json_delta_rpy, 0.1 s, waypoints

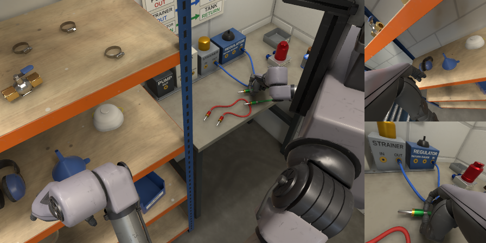R 314 -476 11, 29 18 -94, 32 -94 -9, 0, tips 15 37 107, 22 56 108, 5 44 70, -11 40 61, -27 38 56. L 486 386 347, 0 0 -100, -100 0 0, 96, tips 15 12 123, 26 -105 124, 5 -106 125, -16 -106 122, -40 -102 103. Base. Camera 117 501 996, 31 -55 -78, -89 -46 -4

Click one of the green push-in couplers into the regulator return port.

{"right": {"position": {"x": 9.7, "y": -16.8, "z": 41.5}, "rotation": {"roll": 3.0, "pitch": 2.6, "yaw": -12.4}, "thumb": {"thumb_x": 1.4, "thumb_y": 8.8, "thumb_z": -3.2}, "index": {"index_x": -1.0, "index_y": -8.8, "index_z": -4.2}, "middle": {"middle_x": 0.0, "middle_y": 0.0, "middle_z": -3.9}, "ring": {"ring_x": 0.0, "ring_y": 0.5, "ring_z": -3.2}, "little": {"little_x": 0.0, "little_y": 0.5, "little_z": -2.0}}, "left": {"position": {"x": 0.2, "y": -0.1, "z": 0.0}}, "base": {"forward": -0.3, "left": 0.1, "turn_left": 0.0}}
